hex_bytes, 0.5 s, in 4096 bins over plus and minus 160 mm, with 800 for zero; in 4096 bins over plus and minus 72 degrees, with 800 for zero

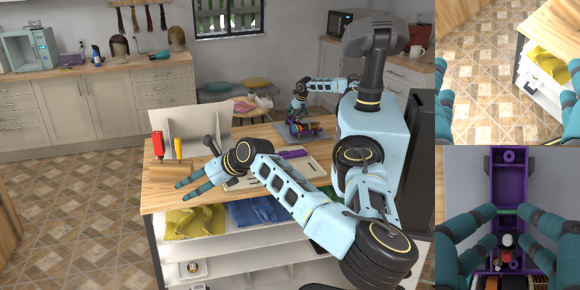R 397 703 1649, -7 93 36, 98 -1 20, 19, tips 19 -18 131, 19 17 131, -19 19 132, -19 -19 132. L -77 477 721, -63 61 49, 61 0 79, 112, tips 19 66 131, 19 -66 131, -19 -66 131, -19 66 131. Base. Camera 793, -3 46 89, 100 6 0

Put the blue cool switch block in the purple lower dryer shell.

7CD73B6647E57FD842BCB8007C27FF80084A80080082F7FB8007CE801800800800800800800000800800800800800800800800800800800800800800800
